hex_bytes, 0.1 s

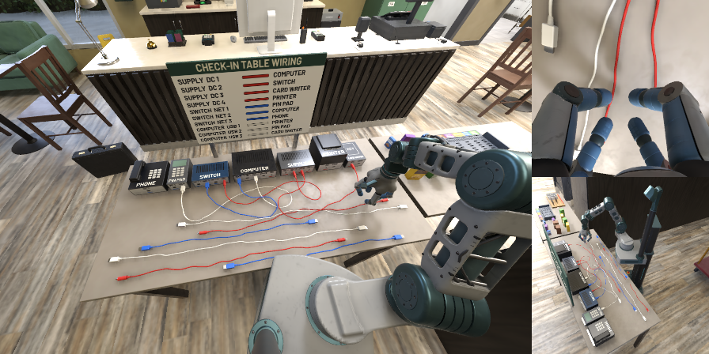R 438 658 383, 3 100 1, 37 -2 93, 37, tips 0 -28 157, 28 0 157, 0 28 157, -28 0 157. Base. Head 16 54. Camera 722, 0 81 59, 100 0 0

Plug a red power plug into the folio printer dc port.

74085280180881087FC55800800800800800800800800800800800800800800800800800
